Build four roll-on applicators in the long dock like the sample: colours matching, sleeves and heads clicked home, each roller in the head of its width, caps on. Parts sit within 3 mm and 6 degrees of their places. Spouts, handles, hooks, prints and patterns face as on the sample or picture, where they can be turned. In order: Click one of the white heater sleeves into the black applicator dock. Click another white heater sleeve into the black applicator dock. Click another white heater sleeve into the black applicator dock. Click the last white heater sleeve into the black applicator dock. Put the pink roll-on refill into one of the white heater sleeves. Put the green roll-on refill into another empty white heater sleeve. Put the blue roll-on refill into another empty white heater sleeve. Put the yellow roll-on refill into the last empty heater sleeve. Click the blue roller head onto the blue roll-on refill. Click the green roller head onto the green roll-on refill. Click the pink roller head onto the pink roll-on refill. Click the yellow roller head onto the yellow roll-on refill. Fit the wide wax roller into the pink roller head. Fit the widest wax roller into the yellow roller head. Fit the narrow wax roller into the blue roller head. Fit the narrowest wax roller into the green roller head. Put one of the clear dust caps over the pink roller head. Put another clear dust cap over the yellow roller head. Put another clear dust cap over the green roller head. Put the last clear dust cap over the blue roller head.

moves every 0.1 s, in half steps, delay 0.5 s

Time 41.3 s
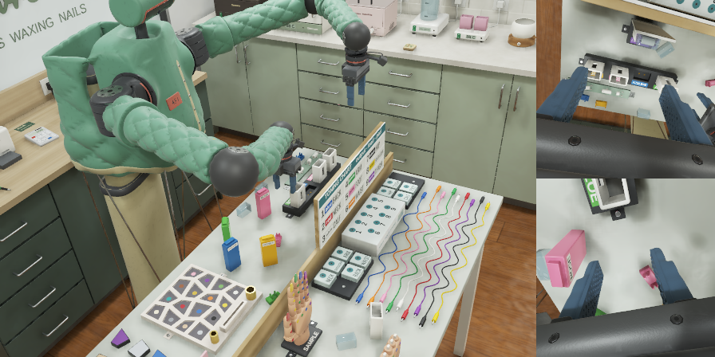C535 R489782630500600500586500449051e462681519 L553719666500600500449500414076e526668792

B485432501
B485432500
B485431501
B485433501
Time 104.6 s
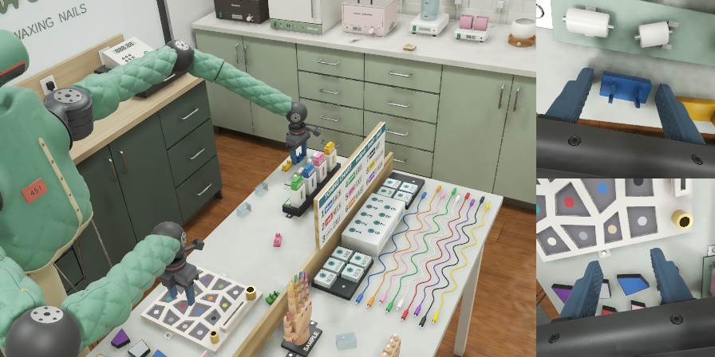C535 R418781513500600500586500449051e391680399 L504815731500600500442500418066e396692731

hold
hold
hold
hold
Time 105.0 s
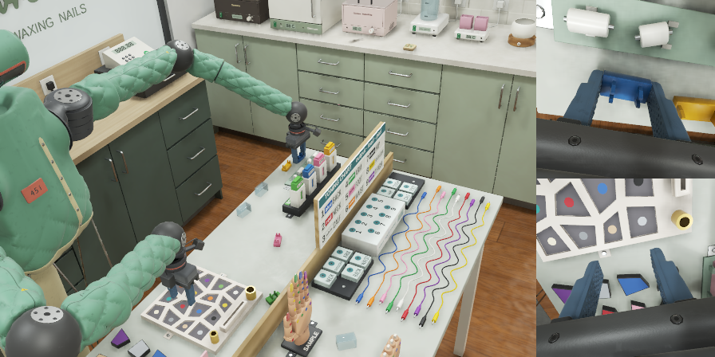C535 R418781513500600500586500449051e391680399 L504815731500600500442500418047e396692731

L498476496
L498452492
L499428478
L499414465500498500500
L502412448
L503422435
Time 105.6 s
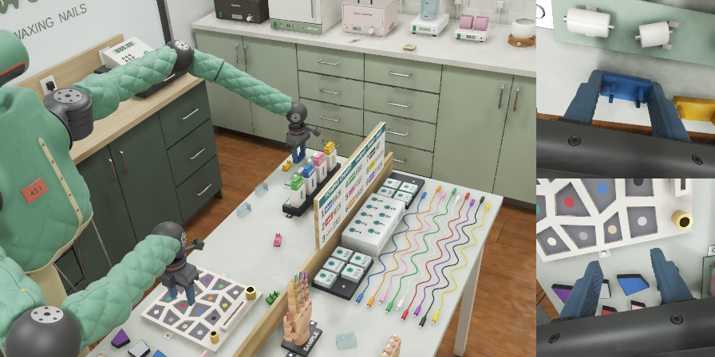C535 R419781513500600500586500449051e391680399 L504815731500600500442500418047e396692731

L508432421498498501500
L510442412498496501500
L508450404
L507456402500498500500
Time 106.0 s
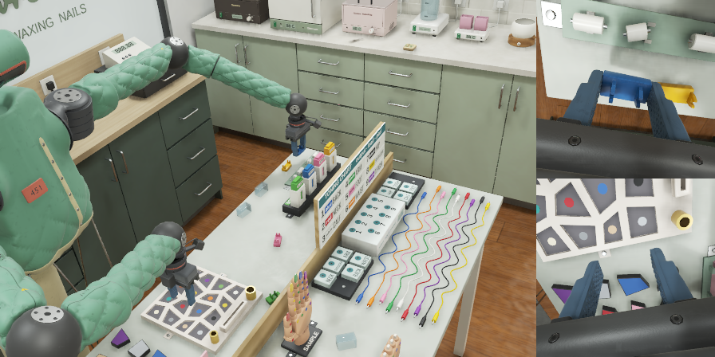C535 R418781513500600500586500449051e391680399 L505802727501600500443501418047e390689734

L507464402500496500500
L508466399
L509470396500498500500e554500473
L509474396500498500500e557498471
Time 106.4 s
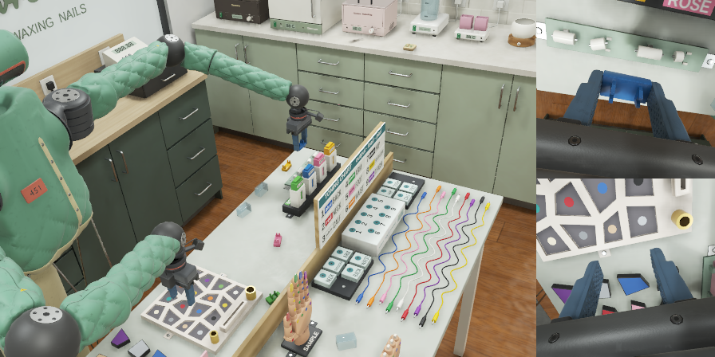C535 R418781513500600500586500449051e391680399 L507788711500600500444500417047e389688734

L508482408500496500500
L505490425
L502500448
L500508471
